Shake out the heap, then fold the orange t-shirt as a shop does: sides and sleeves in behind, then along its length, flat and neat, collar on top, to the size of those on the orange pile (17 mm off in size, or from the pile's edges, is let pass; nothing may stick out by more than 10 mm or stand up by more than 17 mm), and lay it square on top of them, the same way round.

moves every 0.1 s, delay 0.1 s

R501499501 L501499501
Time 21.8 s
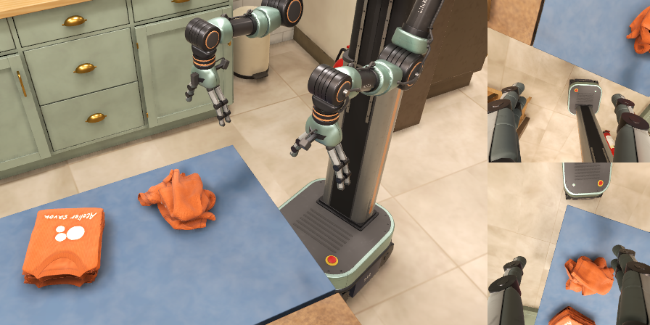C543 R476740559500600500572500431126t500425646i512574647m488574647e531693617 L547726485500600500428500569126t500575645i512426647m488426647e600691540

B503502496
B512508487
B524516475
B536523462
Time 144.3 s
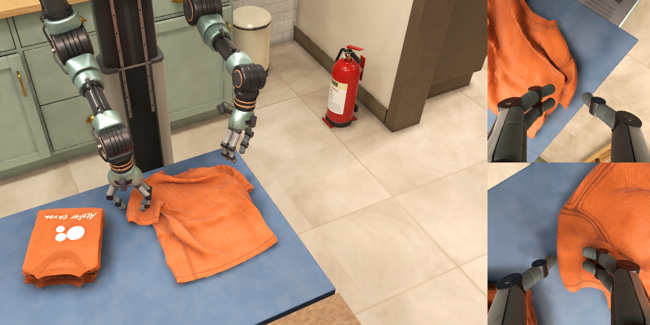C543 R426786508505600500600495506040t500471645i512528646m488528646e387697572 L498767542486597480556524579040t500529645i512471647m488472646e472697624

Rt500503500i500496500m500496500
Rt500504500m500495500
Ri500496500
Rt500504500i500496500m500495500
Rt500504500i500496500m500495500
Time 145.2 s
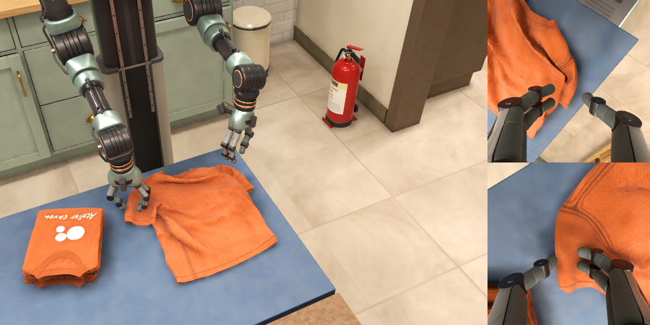C543 R426786508505600500600495506028t500473645i512519646m488517646e387697572 L498767542486597481556524579040t500529645i512471647m488472646e472697624

Ri500496500m500495500
Ri500496500m500495500
Ri500496500
Rt500499500i500496500m500495500
Rt500499501i500496501
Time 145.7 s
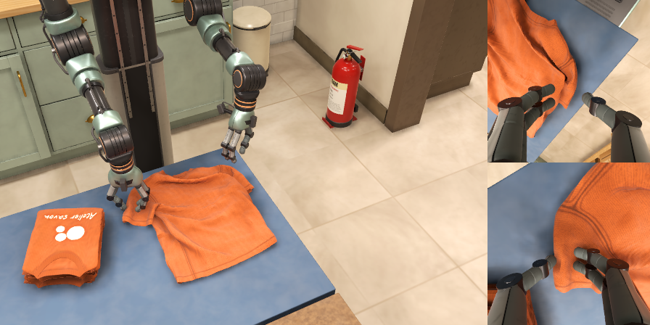C543 R426786508505600500600495506024t500473645i512515646m488513646e387697572 L498767542486597480556524579040t500529645i512471647m488472646e472697624

Ri500496501m500496501
Rt500499501i500496500m500496500
Ri500495500m500495500
Ri500495500m500495500
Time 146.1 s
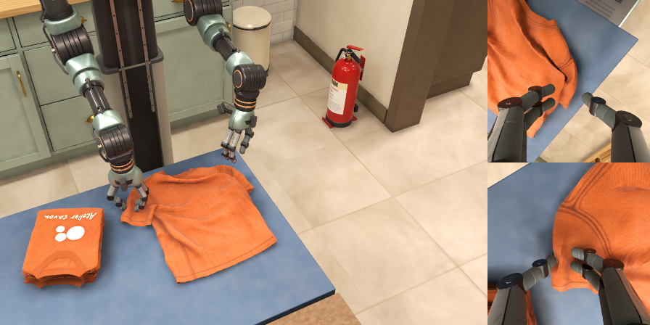C543 R426786508505600500600495506020t500472645i512510647m488508647e387697572 L498767542486597480556524579040t500529645i512471647m488472646e472697624

R498503502i500495500m500495500
Ri500495500m500495500
Ri500495500m500496500
Ri500495500m500497500
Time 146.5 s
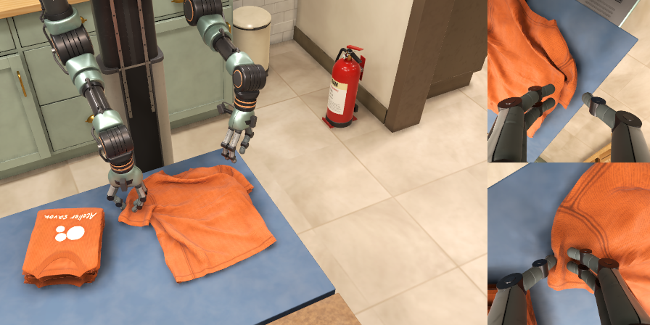C543 R426786508505600500600495506013t500472645i512504646m488502646e387697572 L498767542486597480556524579040t500529645i512471647m488472646e472697624

Rt500505499i500497498m500497498
Rt500517495i500490494m500489494
Rt500527490i500483490m500482490
Rt500526489i500483490m500482490
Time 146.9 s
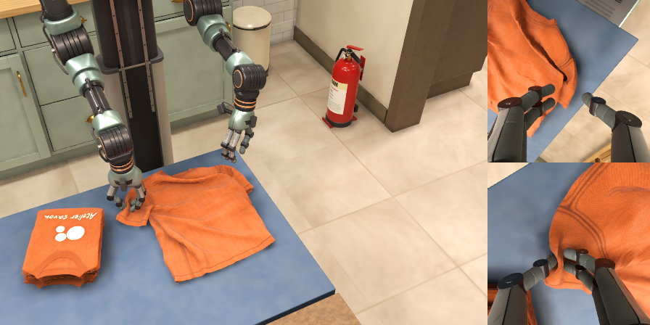C543 R426786508505600500600495506000t500481643i512497643m488496644e387697572 L498767542486597481556524579040t500529645i512471647m488472646e472697624

Ri500484492m500483490
Rt500523490i500485492
Rt500523489
Ri500485491m500483490
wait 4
R498497502500501499500
R496492502501502499500
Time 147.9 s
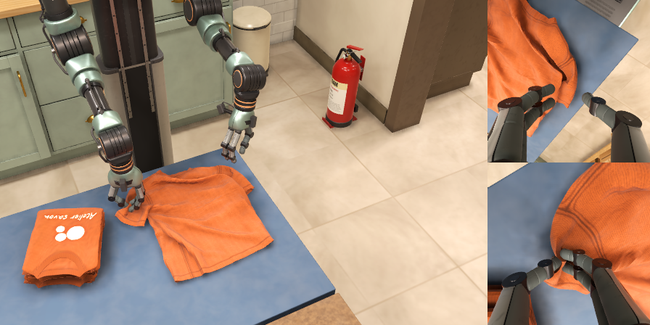C543 R426786508505600500600495506000t500481643i512496643m488496644e387697572 L498767542486597481556524579040t500529645i512471647m488472646e472697624

R494486501501504498500
R493481501501505497500
R491480502501506496500
R490480502502507496500
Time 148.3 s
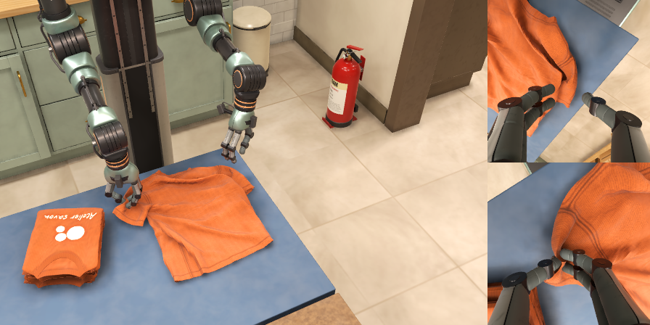C543 R424781508509600501600491500000t500481643i512495643m488496644e383697575 L498767542486597481556524579040t500529645i512471647m488472646e472697624

R490483502503509496500
R490484501504510495500
R488485502504511495500i500484491
R488485503504511494500
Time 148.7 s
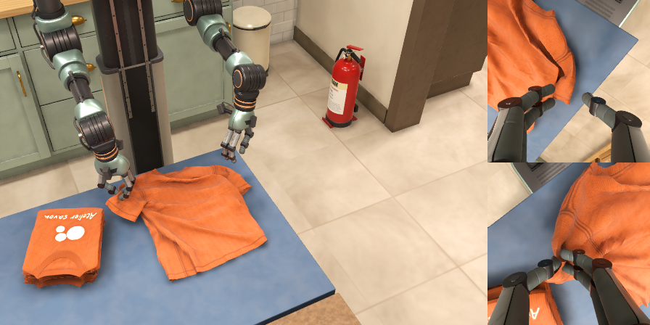C543 R420774509516599504598485487000t500482643i512495643m488496644e375698576 L498767542486597481556524579040t500529645i512471647m488472646e472697624

R488486504504511494500
R487487503504511495500
R486488503503511495500
R486489504503510495500
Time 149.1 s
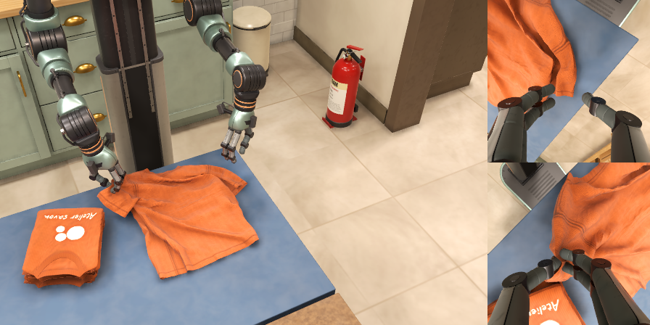C543 R415768510524597506593479471000t500482643i512495644m488496644e365697577 L498767542486597481556524579040t500529645i512471647m488472646e472697624

R488492504503509495500
R491494503503507496500
hold
hold
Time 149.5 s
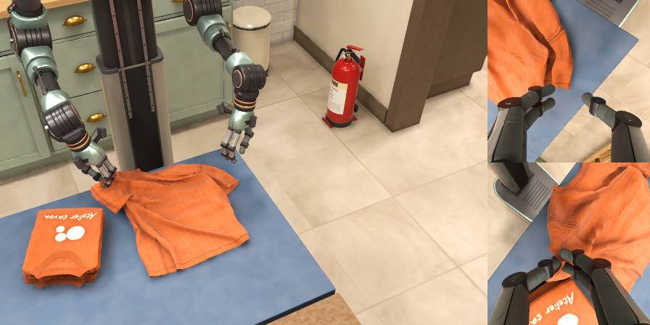C543 R411765511530595507588475459000t500482643i512495644m488496644e358696577 L498767542486597481556524579040t500529645i512471647m488472646e472697624

hold
hold
hold
hold
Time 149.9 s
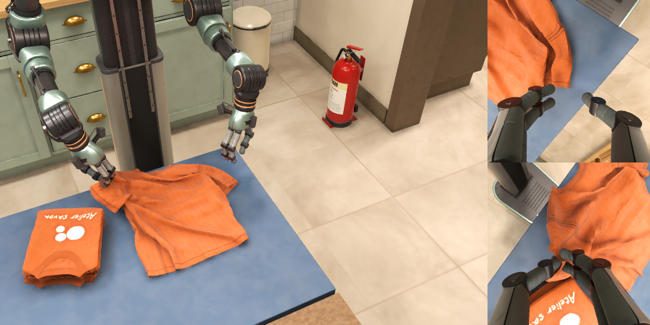C543 R411765511530595507588475459000t500482643i512495644m488496644e358696577 L498767542486597481556524579040t500529645i512471647m488472646e472697624

hold
R498499501
R497499500 B500503500
R495499498 B500506500
R493499497 B500509500
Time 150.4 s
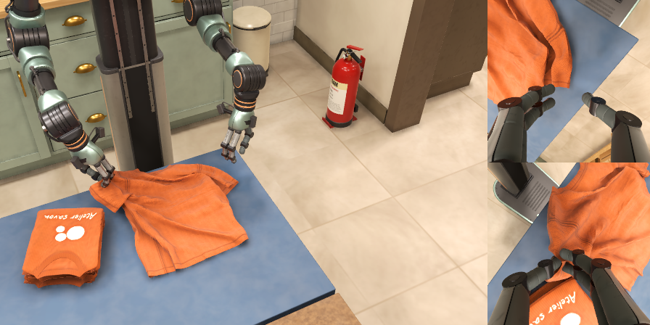C543 R410765511531595507588475459000t500482643i512495644m488496644e357695577 L498767542486597481556524579040t500529645i512471647m488472646e473697624

R492499496 B499510500
R490499496 B499512500
R487499495 B499514500
R486499494 B500516501
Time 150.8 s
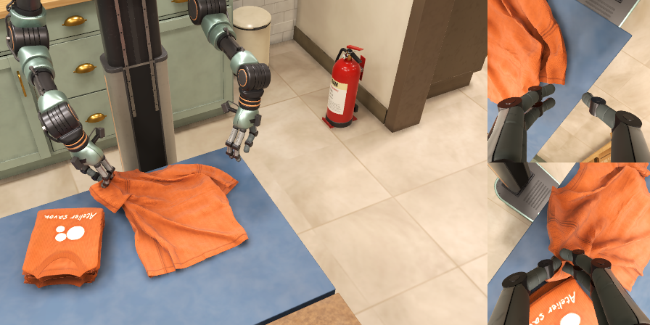C543 R410765511530595507588475459000t500482643i512495644m488496644e357694577 L503767544486597481556524579040t500529645i512471647m488472646e477697627

R487499493 B500516501
R487499493 B499515500
R487499494 B499515500
R487499495 B499514500
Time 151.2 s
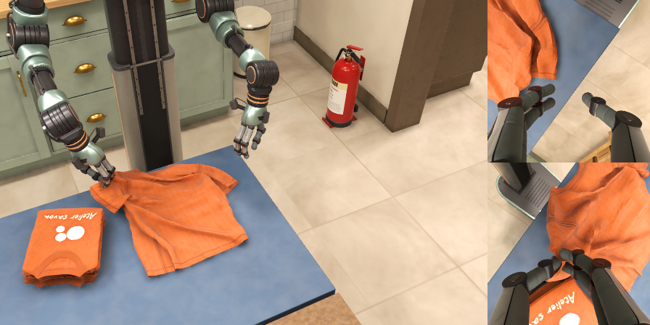C543 R411765511530595507588475459000t500482643i512495644m488496644e358692576 L508767547486597481556524579040t500529645i512471647m488472646e483697630

R488499496 B500512500
R491499496 B500510500
R493499497 B500508500
R495500498 B500505500
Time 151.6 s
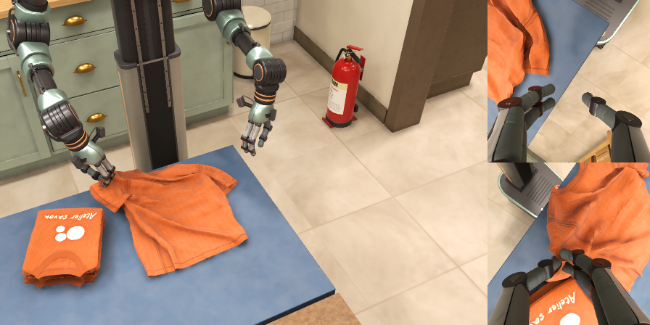C543 R411765511530595507588475459000t500482643i512495644m488496644e358691576 L513767550486597481556524579040t500529645i512471647m488472646e487697632

hold
hold
hold
hold
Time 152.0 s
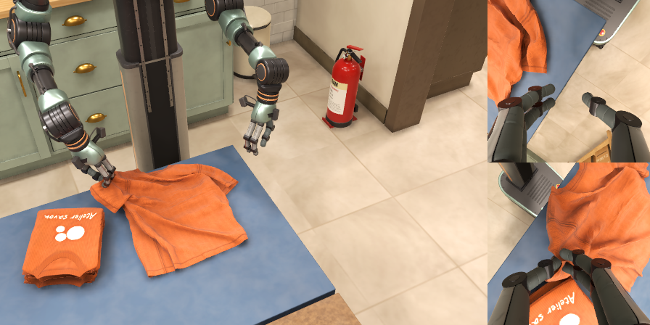C543 R411765511530595507588475459000t500482643i512495644m488496644e358691576 L513767550486597481556524579040t500529645i512471647m488472646e487697632

hold
hold
hold
R501499501
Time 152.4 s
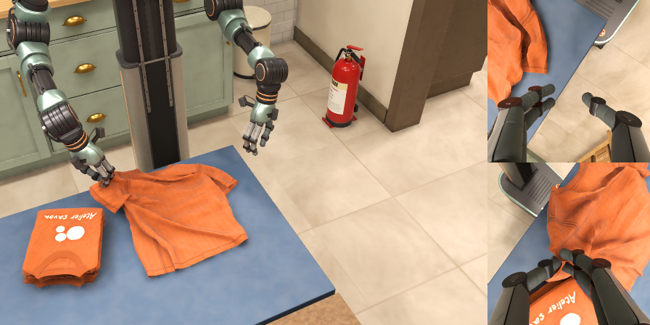C543 R410765511530595507588475459000t500482643i512495644m488496644e358691576 L513767550486597481556524579040t500529645i512471647m488472646e487697632

R502499502 B500498500
R504499503 B500496500
R505499504 B500495500
R506499504 B500493500
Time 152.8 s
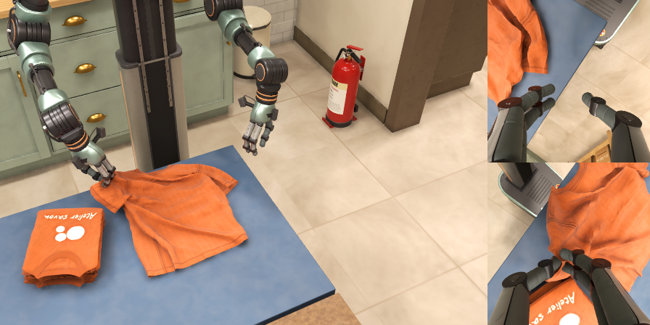C543 R411765511530595507588475459000t500482643i512495644m488496644e358691577 L512767549486597481556524579040t500529645i512471647m488472646e486697631

R507499505 B500491500
R509499505 B500490500
R509500506 B500489500
R511499506 B500487499
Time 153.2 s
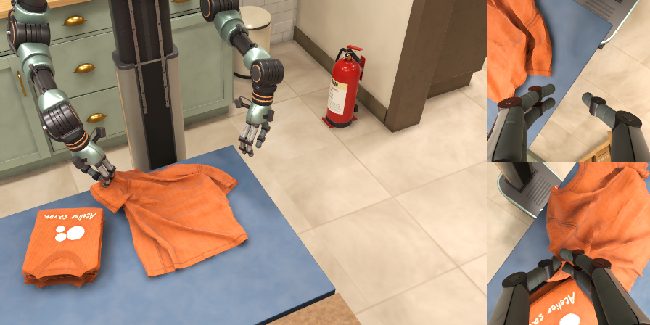C543 R411765511530595507588475459000t500482643i512495644m488496644e358693577 L509767548486597481556524579040t500529645i512471647m488472646e482697630

R513499507 B500486499
R513499507 B500485500
R514499508 B500485500
R514499508 B500484500
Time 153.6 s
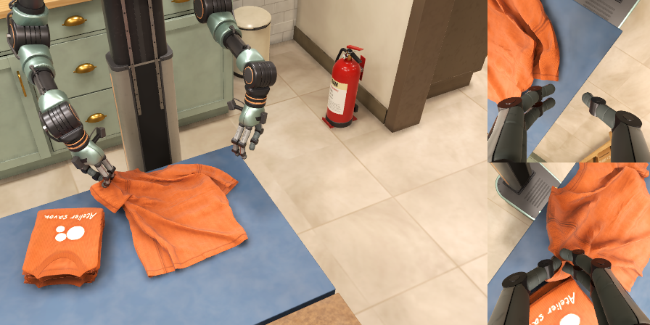C543 R411765511530595507588475459000t500482643i512495644m488496644e358694577 L504767545486597481556524579040t500529645i512471647m488472646e477697627

R515499509 B500483500
R516499509 B500483500
R515499509 B500483499
R516499508 B500483499
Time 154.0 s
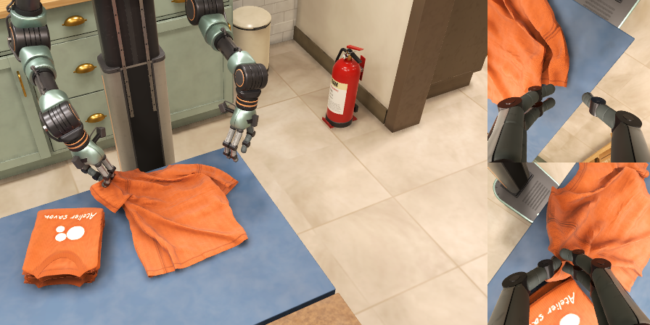C543 R411765511530595507588475459000t500482643i512495644m488496644e358696578 L497767542486597481556524579040t500529645i512471647m488472646e471697624

R515499508 B500483500
R515500508 B500483500
R515499509 B500483500
R515499509 B500483500
